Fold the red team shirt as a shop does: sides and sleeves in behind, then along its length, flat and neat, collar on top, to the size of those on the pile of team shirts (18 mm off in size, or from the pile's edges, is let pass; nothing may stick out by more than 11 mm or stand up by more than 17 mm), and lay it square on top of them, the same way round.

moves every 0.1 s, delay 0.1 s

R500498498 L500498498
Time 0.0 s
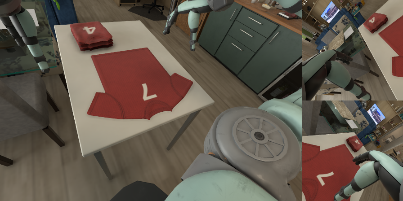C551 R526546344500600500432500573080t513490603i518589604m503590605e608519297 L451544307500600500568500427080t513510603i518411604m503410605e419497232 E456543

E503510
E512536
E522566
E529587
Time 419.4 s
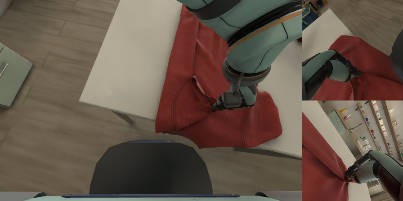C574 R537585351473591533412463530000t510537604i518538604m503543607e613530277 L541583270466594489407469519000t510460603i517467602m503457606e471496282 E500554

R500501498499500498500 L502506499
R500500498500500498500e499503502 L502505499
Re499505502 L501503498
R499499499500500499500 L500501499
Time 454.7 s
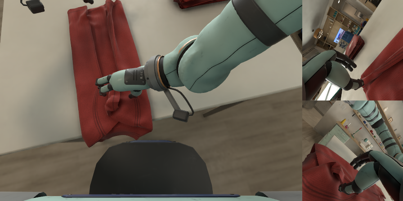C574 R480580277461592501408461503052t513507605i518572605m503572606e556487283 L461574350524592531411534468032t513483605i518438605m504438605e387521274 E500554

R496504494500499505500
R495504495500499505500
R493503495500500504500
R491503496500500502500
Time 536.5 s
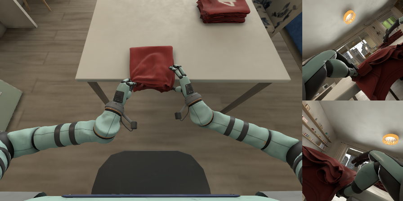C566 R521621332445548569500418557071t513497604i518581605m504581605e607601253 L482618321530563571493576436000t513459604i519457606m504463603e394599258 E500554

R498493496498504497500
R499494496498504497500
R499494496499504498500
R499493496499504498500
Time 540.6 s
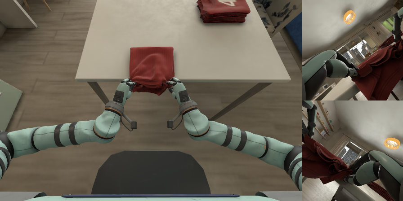C566 R518621323466560572490421561003t513528606i518544606m504543607e605604250 L482618321530563571493576436000t513459604i519457606m504463603e394599258 E500554

Rt503527488i498482492m501489494
Rt505540477i496472485m501484490
Rt506544472i496470481m500483489
hold
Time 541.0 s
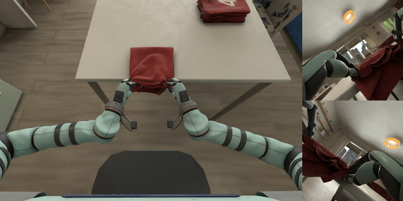C566 R518621323466560572490422561001t513528605i518542605m505542607e605604250 L482618321530563571493576436000t513459604i519457606m504463603e394599258 E500554

Rm500483489
Ri496470481
hold
hold
hold
Rt507544472
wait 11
R502498498
R503497498
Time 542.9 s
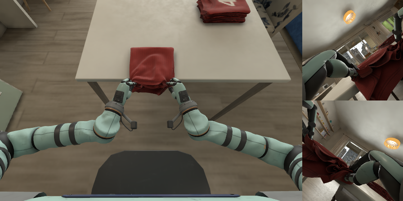C566 R519621323466560572490422561000t513529605i518542606m503542606e605604250 L482618321530563571493576436000t513459604i519457606m504463603e394599258 E500554

R504496498500501501500
R506496498
R506496498500501502500
R506496498500501502500
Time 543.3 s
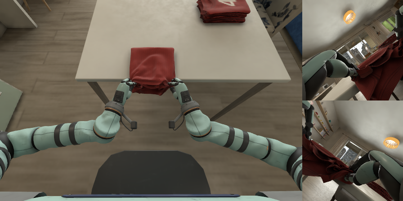C566 R521620322466560572491422561000t513529605i518542606m503542606e607603248 L482618321530563571493576436000t513459604i519457606m504463603e394599258 E500554

R505496499500501501500
R503497499500501501500
hold
hold
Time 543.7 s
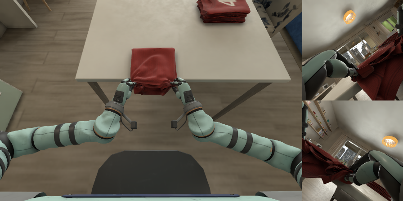C566 R522619322465560572494421562000t513529605i518542606m503542606e607603248 L482618321530563571493576436000t513459604i519457606m504463603e394599258 E500554

hold
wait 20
L500498499500500499500e503510485
Le509524464
Le516530453
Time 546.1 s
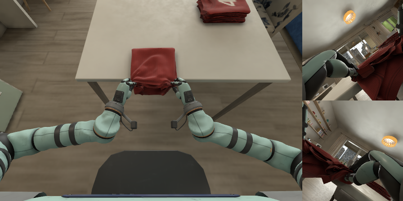C566 R522619322465560572494421562000t513530605i518542606m503542606e607603247 L482618321531563571493576435000t513459604i519457606m504463603e396604251 E500554

Le523529450
R501498499 L500499499e530526450
Le536523452
Le540519455
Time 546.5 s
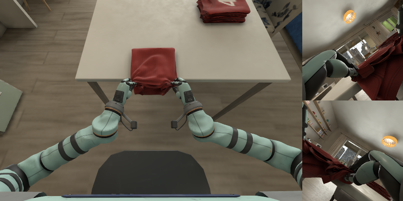C566 R522619322465560572494421562000t513530605i518542606m503542606e607603248 L482618321531563571493576435000t513459604i519457606m504463603e404613235 E500554

Le542515460
Le543510466
Lt507461472i494529482e540507473
L499498499t504472483i496521489m500502498e526503484
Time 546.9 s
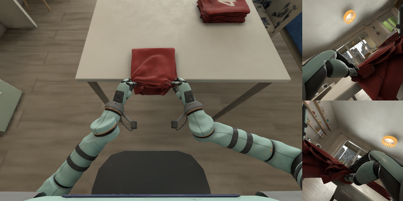C566 R523619322465560572494421562000t513530605i518542606m503542606e607603248 L482618321531563571493576435000t513459604i519457606m504463603e422620217 E500554

L499497500t501501499i499496500m500479504e510501496
L500497501t499534502i499469501m499462503
L500497501t501542501i500467500m500462503
L500497501t501547498i498467497m501470498
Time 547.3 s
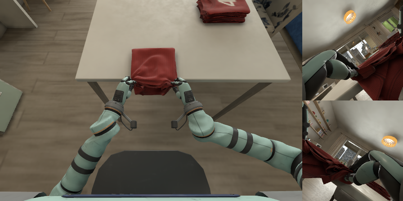C566 R523619322465560572494421562000t513530605i518542606m503542606e607603248 L482617322531563571494576435002t512463604i519450607m502447606e428621214 E500554

L500497500t500524497i499483497m501486498
L500497500t499509498i499493498m501494499
L500497501t501500500i500499500
L500497501t500498500
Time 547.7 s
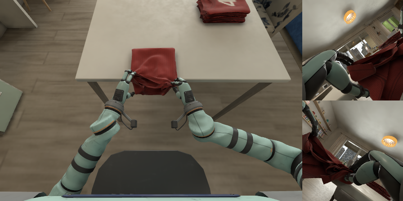C566 R523619322465560572494421562000t513530605i518543606m503542606e607603248 L482617322531563571494576435073t513504604i518418605m503419605e428621215 E500554

L500497501
L499497500t499499500
L498497499501500500500
L496496499501501499500
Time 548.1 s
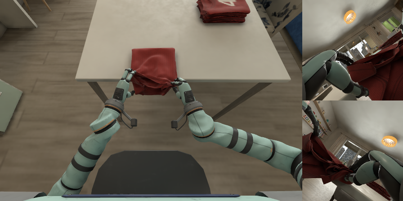C566 R523619322465560572494421562000t513530605i518543606m503542606e607603248 L482616323531563571494576436071t513502604i518419605m504419605e428621215 E500554

L494495499501501498500
L492495499502501497500
L491495499503502497500
L491495500503503497500
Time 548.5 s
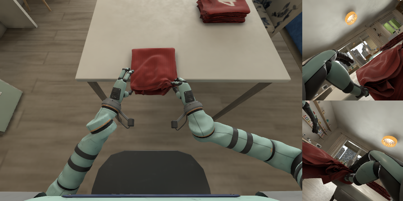C566 R523619322465560572494421562000t513530605i518543606m503542606e607603248 L479614323534560572495578438071t513502604i518419605m504419605e424620215 E500554

L491495500503502496500
L492497500503502496500
L492498500503503497500
L492499502503503497500
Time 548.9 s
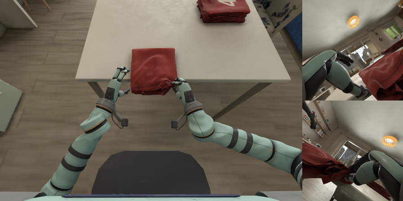C566 R523619322465560572494421562000t513530605i518542606m503542606e607603248 L476613323540555573497581441071t513502604i518419605m504419605e421619214 E500554

L493501503504503496500
L493502504505503496500
L493502504504504496500
L493502505504504496500
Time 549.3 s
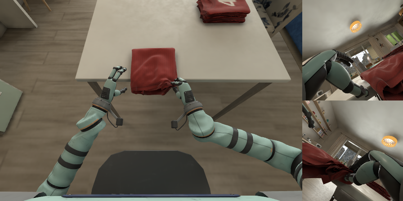C566 R523619322465560572494421562000t513530605i518542606m503542606e607603248 L473614325546549574498584446071t513502604i518419605m504419605e420619214 E500554

L495503506505503496500
L496503506505503497500
L498503505504504497500
L499504504504503498500
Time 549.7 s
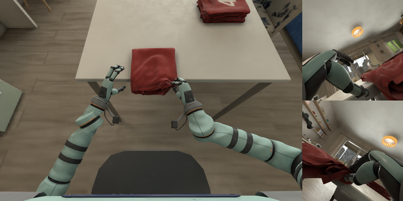C566 R523619322465560572494421562000t513530605i518542606m503542606e607603248 L471615328553540574500588452071t513502604i518419605m504419605e421619217 E500554

L500505503504502498500
L501506503503503498500
L502507503503503499500
L503508503503502499500
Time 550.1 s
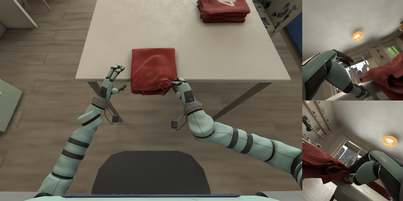C566 R523619322465560572494421562000t513530605i518542606m503542606e607603248 L471618330558535574501590457071t513502604i518419605m504419605e423620220 E500554

L503509502503502499500
L503507502503502499500
L503506502502502500500
L503504501501501500500
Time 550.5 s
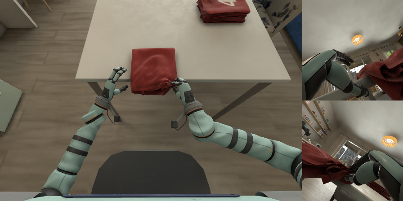C566 R523619322465560572494421562000t513530605i518542606m503542606e607603248 L473622331561530574501592461071t513502604i518419605m504419605e425621222 E500554

L502502500501501500500
L501500499
hold
L500499499
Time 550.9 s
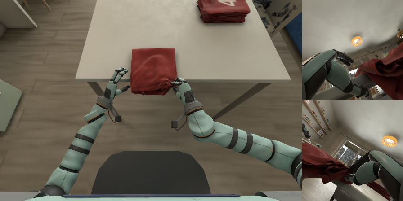C566 R523619322465560572494421562000t513530605i518542606m503542606e607603248 L474623331562530573500593462071t513502604i518419605m504419605e426621223 E500554

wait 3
L500499500
L501499500
L503500500
L504500501
L505500501
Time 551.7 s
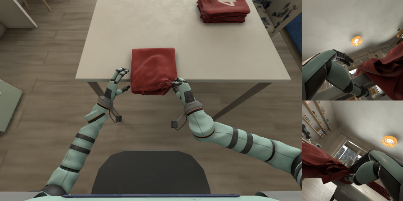C566 R523619322465560572494421562000t513530605i518542606m503542606e607603248 L474624331562530573500593462071t513502604i518419605m504419605e426621223 E500554

L505500501
L505500501
L505500500
L505499500
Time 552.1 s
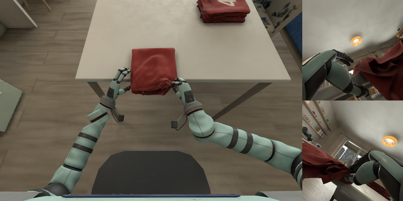C566 R523619322465560572494421562000t513530605i518542606m503542606e607603248 L477624332561530573500593462071t513502604i518419605m504419605e428622224 E500554

L505499500
L505499499
L505499499
L505499500501499500500
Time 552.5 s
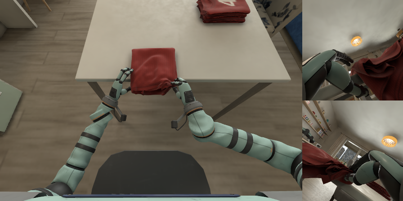C566 R523619322465560572494421562000t513530605i518542606m503542606e607603248 L479625332562530573500593462071t513502604i518419605m504419605e430622225 E500554

L506498500
L506498499500500500500
L505499499
L505499499
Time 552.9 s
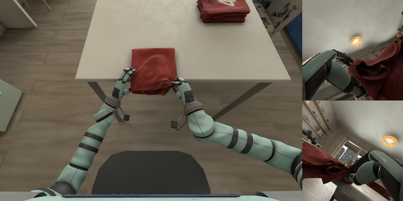C566 R523619322465560572494421562000t513530605i518542606m503542606e607603248 L481625333561529574500593463071t513502604i518419605m504419605e432622225 E500554

L505498499
L505498499
L504498499500499500500
L502498498500498501500
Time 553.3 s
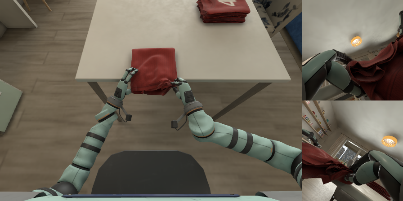C566 R523619322465560572494421562000t513530605i518542606m503542606e607603248 L484625333561529574501593463071t513502604i518419605m504419605e434622225 E500554

L500497496500498501500
L499496494500498501500
L499496493500498501500
L500496494501498501500
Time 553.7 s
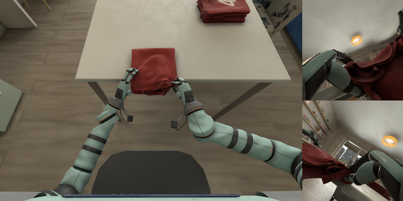C566 R523619322465560572494421562000t513530605i518542606m503542606e607603248 L484624331558531576500593462071t513502604i518419605m504419605e435622222 E500554

L500496495500497501500
L500495495500497501500
L500495494500497501500
L499495494500497501500
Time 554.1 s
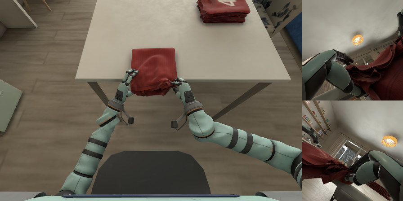C566 R523619322465560572494421562000t513530605i518542606m503542606e607603248 L484623329555531578500593463071t513502604i518419605m504419605e437622219 E500554

L499495495501497501500
L499495495501496501500
L499495495500496501500
L499494496500497501500
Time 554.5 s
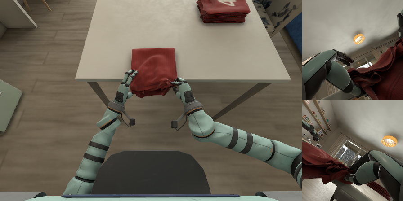C566 R523619322465560572494421562000t513530605i518542606m503542606e607603248 L484621327549532581501593463071t513502604i518419605m504419605e441622214 E500554

L499494496500497501500
L499494496500496501500
L499493496500496502500
L499494496499497502500
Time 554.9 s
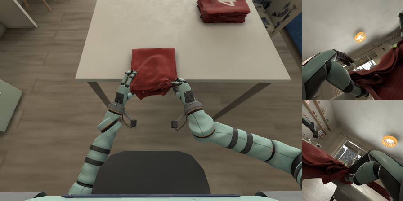C566 R523619322465560572494421562000t513530605i518542606m503542606e607603248 L483619326544533583501593463071t513502604i518419605m504419605e444621211 E500554

L499494496499497501500
L498493497499497501500
L498493497499497501500
L499494497499496501500
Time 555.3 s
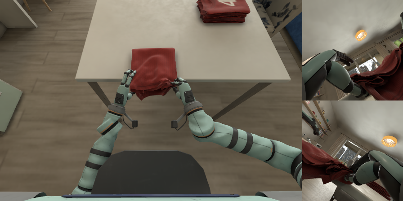C566 R523619322465560572494421562000t513530605i518542606m503542606e607603248 L483617325539536585500592461071t513502604i518419605m504419605e445620209 E500554

L499494497500496501500e504499496
L499494497500498501500e500500498
L499495498499498501500e501500498
L500496499
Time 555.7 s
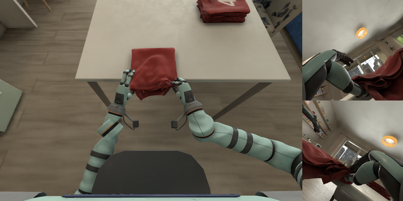C566 R522619322465560572494421562000t513530605i518542606m503542606e607603248 L482615324535537586501592460071t513502604i518419605m504419605e446620207 E500554

hold
L499498499
hold
hold
hold
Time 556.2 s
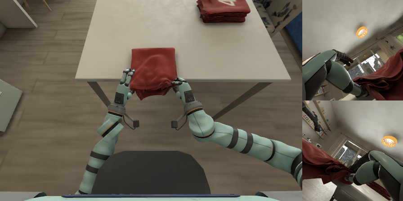C566 R523619322465560572494421562000t513530605i518542606m503542606e607603248 L482614324534538586501591459071t513502604i518419605m504419605e447620207 E500554

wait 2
L498499498
L497500498500501500500
L495500498
L492500498500502499500
L490501497500503499500
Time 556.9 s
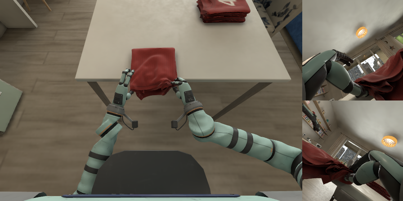C566 R523619322465560572494421562000t513530605i518542606m503542606e607603248 L481615323535538586500591459071t513502604i518419605m504419605e445620207 E500554

L489501497500504499500
L487499498499503499500
L486496499498502499500
L487494500497501499500
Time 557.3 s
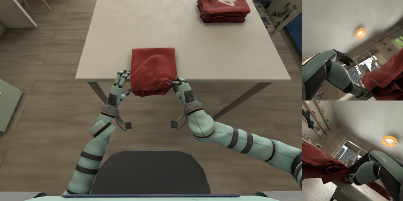C566 R523619322465560572494421562000t513530605i518542606m503542606e607603248 L476615322539538584500591459071t513502604i518419605m504419605e437620207 E500554

L488492500496500500500
L492491500496499501500
L496490501496499502500
L500489503496498502500
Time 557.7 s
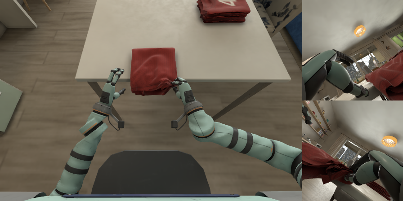C566 R523619322465560572494421562000t513530605i518542606m503542606e607603248 L472612323540544581499588453071t513502604i518419605m504419605e428619209 E500554

L502488504495498503500
L502487505495498503500
L502487506496498503500
L503487507496498503500
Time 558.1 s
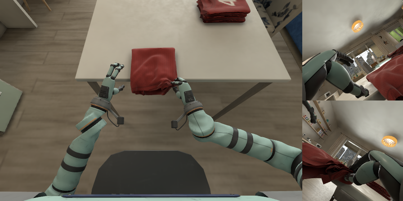C566 R523619322465560572494421562000t513530605i518542606m503542606e607603248 L472609325536550579497585447071t513502604i518419605m504419605e426620212 E500554

L503488507495498504500
L504489508495498503500
L504490508495498503500
L504492508495499503500
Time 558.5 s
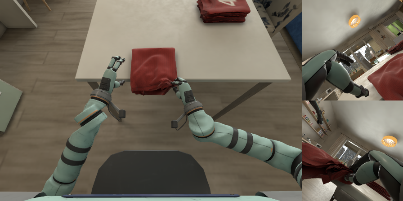C566 R523619322465560572494421562000t513530605i518542606m503542606e607603248 L473604328531557576495581441071t513502604i518419605m504419605e426621220 E500554

L504494508495499503500
L504496508496498503500
L506498507496499503500
L507499508496499503500e502499518
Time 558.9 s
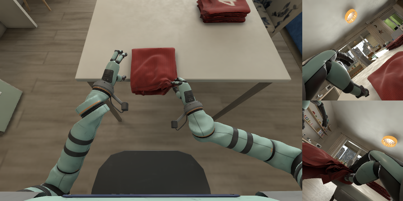C566 R523619322465560572494421562000t513530605i518542606m503542606e607603247 L475602333526565572493575435071t513502604i518419605m504419605e428622229 E500554

L508498509496499503500e501498521
L508498509496499503500e503499521
L509499509495499502500e504499521
L510498509495500502500e502497523
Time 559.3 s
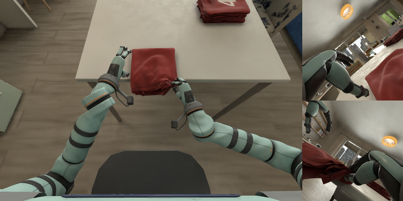C566 R523619322465560572494421562000t513530605i518542606m503542606e607603247 L478603336522570568490571430071t513502604i518419605m504419605e429621236 E500554

L510498509496500503500e499495524
L510499509496499503500e501495523
L510499509496499502500e504496522
L509499509496499502500e505496520
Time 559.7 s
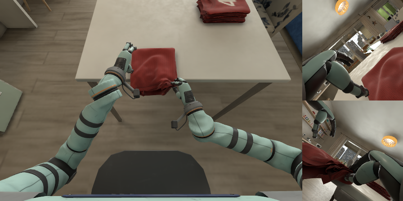C566 R523619322465560572494421562000t513530605i518542606m503542606e607603247 L483603341519575563489566425071t513502604i518419605m504419605e429620245 E500554

L508499508496500503500e505495519
L508499507495500503500e504494517
L507500506496499502500e504495516
L505502504497499502500e500496513
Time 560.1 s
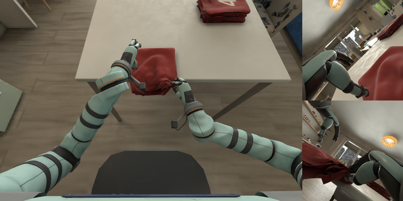C566 R523619322465560573494421562000t513530605i518542606m503542606e607603247 L487604345515581557487559420071t513502604i518419605m504419605e432617255 E500554

L504505503e498497509
L503509503e497498504
L502513502
L501513501
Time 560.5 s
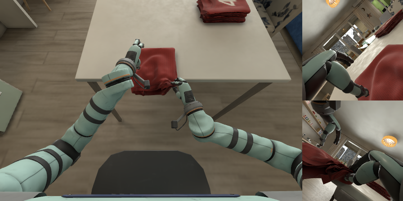C566 R523619322465560572494421562000t513530605i518542606m503542606e607603247 L489607346513582556486557419071t513502604i518419605m504419605e431616257 E500554

L501511501
L501507500
L500504500
hold
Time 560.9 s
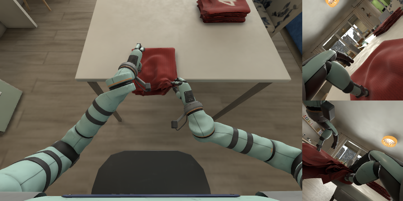C566 R523619322465560572494421562000t513530605i518543606m503542606e607603247 L489612347513582556486557419071t513502604i518419605m504419605e431617255 E500554

L499500499
hold
hold
L500498499
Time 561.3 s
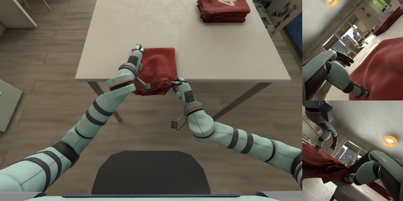C566 R523619322465560572494421562000t513530605i518543606m503542606e607603247 L489613347513582556486557419071t512502604i518419605m504419605e431617255 E500554

hold
L500500499
hold
L499500499
Lt501500501
L500499500
